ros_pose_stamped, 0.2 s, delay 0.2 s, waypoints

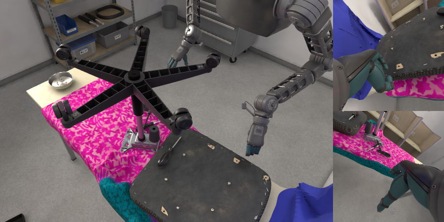R 162 -281 136, 0 0 -100, 100 0 0, 96, tips 15 -12 123, 21 106 124, 4 106 125, -13 107 122. L 284 350 120, 7 3 -100, -83 -56 -8, 11, tips 17 -28 107, 18 -65 108, 6 -43 74, -10 -40 66. Base. Camera 948 650 1023, -42 -56 -71, -80 60 0
right_pose: {position: {x: 0.1617, y: -0.2815, z: 0.1362}, orientation: {x: 0.708, y: 0.706, z: 0.000, w: 0.002}}
right_gripper: {position: 0.0960}
right_thumb: {thumb_x: 0.0150, thumb_y: -0.0121, thumb_z: 0.1230}
right_index: {index_x: 0.0211, index_y: 0.1057, index_z: 0.1242}
right_middle: {middle_x: 0.0040, middle_y: 0.1064, middle_z: 0.1253}
right_ring: {ring_x: -0.0125, ring_y: 0.1067, ring_z: 0.1216}
left_pose: {position: {x: 0.2838, y: 0.3502, z: 0.1204}, orientation: {x: -0.882, y: 0.470, z: -0.024, w: 0.031}}
left_gripper: {position: 0.0109}
left_thumb: {thumb_x: 0.0174, thumb_y: -0.0284, thumb_z: 0.1066}
left_index: {index_x: 0.0178, index_y: -0.0652, index_z: 0.1077}
left_middle: {middle_x: 0.0064, middle_y: -0.0434, middle_z: 0.0740}
left_ring: {ring_x: -0.0099, ring_y: -0.0404, ring_z: 0.0660}
base: {forward: 0.0000, left: 0.0000, turn_left: 0.000}

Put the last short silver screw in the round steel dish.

right_pose: {position: {x: 0.1616, y: -0.2820, z: 0.1362}, orientation: {x: 0.707, y: 0.707, z: -0.001, w: 0.000}}
right_thumb: {thumb_x: 0.0149, thumb_y: -0.0120, thumb_z: 0.1231}
right_index: {index_x: 0.0211, index_y: 0.1056, index_z: 0.1243}
right_middle: {middle_x: 0.0039, middle_y: 0.1063, middle_z: 0.1253}
right_ring: {ring_x: -0.0126, ring_y: 0.1067, ring_z: 0.1216}
left_pose: {position: {x: 0.2898, y: 0.3697, z: 0.1168}, orientation: {x: -0.914, y: 0.403, z: -0.023, w: 0.037}}
left_gripper: {position: 0.0106}
left_thumb: {thumb_x: 0.0173, thumb_y: -0.0282, thumb_z: 0.1066}
left_index: {index_x: 0.0178, index_y: -0.0653, index_z: 0.1076}
left_middle: {middle_x: 0.0063, middle_y: -0.0437, middle_z: 0.0733}
left_ring: {ring_x: -0.0099, ring_y: -0.0404, ring_z: 0.0652}
base: {forward: -0.0001, left: 0.0004, turn_left: 0.000}
